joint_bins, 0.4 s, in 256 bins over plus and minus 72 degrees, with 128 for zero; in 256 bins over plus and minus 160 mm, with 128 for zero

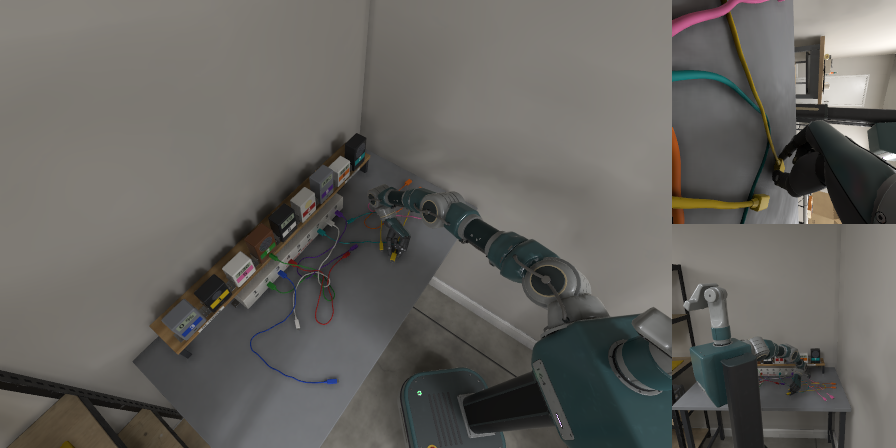R joints 44 63 -122 25 -15 103 -53, 242 -526 13, 30 64 -71, -90 43 1, 6, tips 14 32 125, 15 62 127, 6 44 74, -10 40 66, -21 39 59. Torso joints 812. Base. Camera 526 45 1119, -6 -55 -83, -99 11 0

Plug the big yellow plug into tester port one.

129 129 128 130 127 127 128 0 129 141 123 131 114 122 128 128 125 128 128 125 129 128 126 128 128 128 128
